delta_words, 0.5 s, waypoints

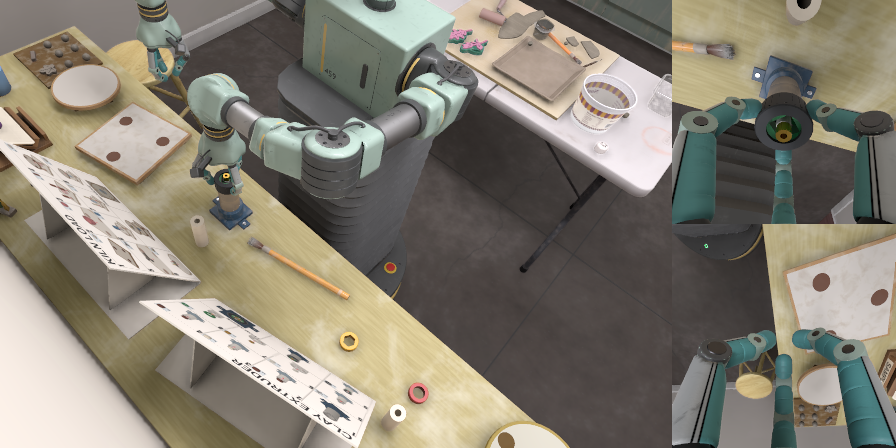R -328 795 949, 0 100 0, -98 0 -22, 20, tips 0 -18 146, 16 9 147, -16 9 147. L -159 857 679, 1 100 -1, -99 1 -10, 49, tips 0 32 146, 28 -16 146, -27 -16 146. Base. Camera 989, 8 83 56, 99 -10 0

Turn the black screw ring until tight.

R right 0 open 1t500500500i500499500m501501500 L down 1 tipaway 1 cw 70 close 14t500488496i484509494m516509494 B500500500
